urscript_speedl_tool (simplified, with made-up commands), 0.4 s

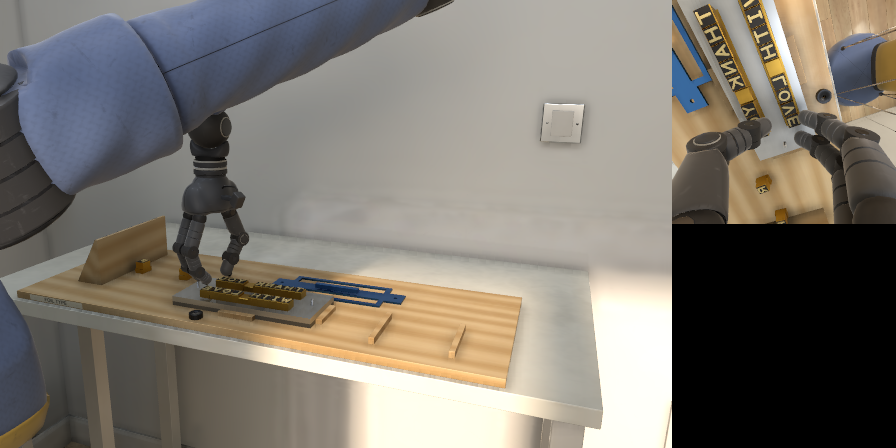R -226 365 1046, -1 100 -3, -70 -3 -72, 32, tips 0 -28 176, 15 28 178, -15 25 178. Base. Camera 447, 0 26 97, 100 -1 0

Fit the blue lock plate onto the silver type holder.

speedl(in_tool([0.025, -0.042, -0.011, 0.05, -0.02, 0.00]), a=5)
rq_move(202)
set_thumb([0.000, 0.000, 0.000])
set_index([0.000, 0.000, 0.000])
set_middle([0.000, 0.000, 0.000])
set_base([0.000, 0.000, 0.000])
